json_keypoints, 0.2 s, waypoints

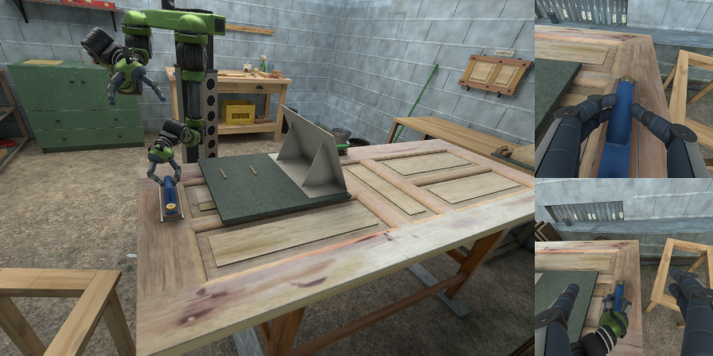R 495 463 1160, 32 75 -57, 92 -39 0, 124, tips 0 -71 146, 12 70 147, -12 70 146. L 485 551 885, 37 75 -54, 89 -46 -3, 18, tips 0 16 142, 12 -17 145, -12 -21 146. Base. Camera 904 1235 1373, -73 -47 -51, -58 81 10
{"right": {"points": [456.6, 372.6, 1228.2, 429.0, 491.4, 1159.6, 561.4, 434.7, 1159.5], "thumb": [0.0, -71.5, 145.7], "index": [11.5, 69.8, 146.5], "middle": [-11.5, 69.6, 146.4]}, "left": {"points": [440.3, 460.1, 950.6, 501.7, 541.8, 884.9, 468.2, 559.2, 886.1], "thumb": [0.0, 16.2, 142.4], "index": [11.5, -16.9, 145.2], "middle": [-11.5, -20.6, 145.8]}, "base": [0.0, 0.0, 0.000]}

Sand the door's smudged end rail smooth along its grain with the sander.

{"right": {"points": [457.3, 373.8, 1227.3, 429.8, 492.6, 1158.7, 562.3, 435.9, 1158.6], "thumb": [0.0, -71.4, 145.8], "index": [11.5, 70.4, 146.4], "middle": [-11.5, 70.0, 146.2]}, "left": {"points": [496.9, 560.3, 940.6, 551.4, 644.2, 873.3, 530.8, 655.0, 874.1], "thumb": [0.0, -7.8, 130.8], "index": [11.5, 2.8, 137.3], "middle": [-11.5, 2.2, 137.0]}, "base": [0.0, 0.1, 0.000]}
